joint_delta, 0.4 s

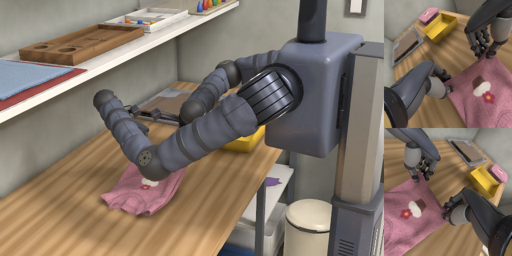R joints 74 -6 -96 97 52 -115 158, 420 86 92, 10 16 -98, 57 -82 -7, 3, tips 16 35 125, 23 54 126, 3 52 126, -13 47 122, -28 49 110. L joints 50 18 -36 72 72 -99 -56, 548 104 89, -15 9 -99, 8 99 8, 4, tips 16 -33 125, 22 -53 126, 5 -51 126, -13 -47 122, -28 -49 110. Torso joints 722. Base. Camera -390 1250 798, 50 -77 -39, -84 -54 -2

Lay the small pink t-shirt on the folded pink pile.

R499499501496500499502497t501524491i497486494m501493496r500500500l500501500 L502498499494499501497496t502478491i498514494m500508496r500501500l500499500 B424507393
